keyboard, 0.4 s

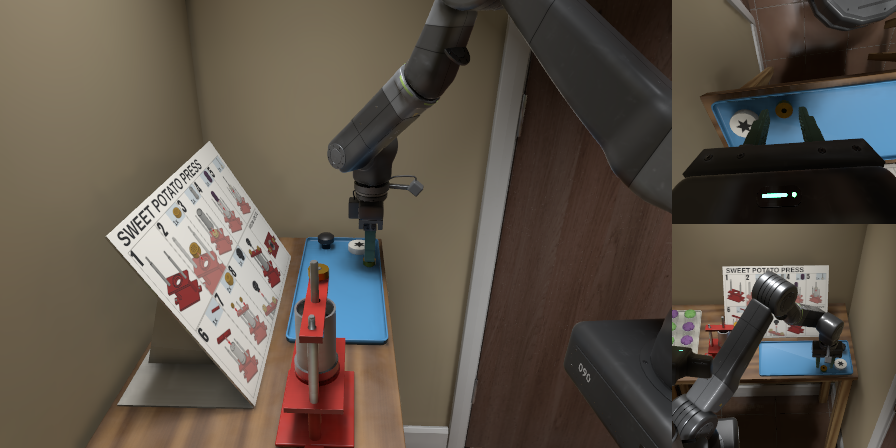R 70 456 843, 0 100 0, -7 0 -100, 42. Base. Camera 498, 0 43 91, 100 0 0

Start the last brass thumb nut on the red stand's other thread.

> a1 f19
